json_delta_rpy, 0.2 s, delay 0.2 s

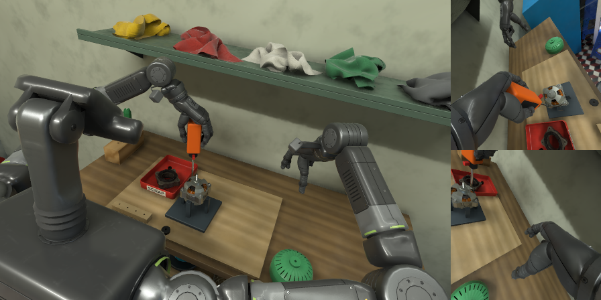R 498 -323 254, 0 0 -100, 82 57 0, 91, tips 15 -6 124, 23 100 126, 6 100 125, -10 41 66, -22 39 60. L 483 -4 279, 1 4 -100, -26 97 3, 37, tips 14 -23 124, 21 -77 125, 4 -73 126, -13 -69 121, -28 -72 109. Base. Camera -126 -300 711, 79 24 -56, 36 -93 11

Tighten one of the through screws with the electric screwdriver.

{"left": {"position": {"x": -0.3, "y": -0.3, "z": -2.9}, "grip": 0.23}}
